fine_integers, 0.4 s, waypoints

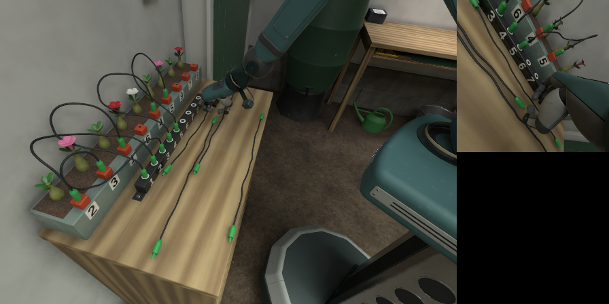R 589 203 879, 17 -20 -97, 77 64 0, 5, tips 17 32 106, 18 62 107, 6 43 74. Base. Camera 112 580 1335, 50 -47 -72, -64 -77 6
58940,20331,87892,12230,26271,-1617,548,1733,3229,10614,1804,6214,10748,608,4339,7387,0,0,0

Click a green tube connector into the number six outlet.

57514,22279,85887,11727,26490,-1557,535,1730,3249,10611,1798,6216,10751,574,4352,7379,3,0,-2
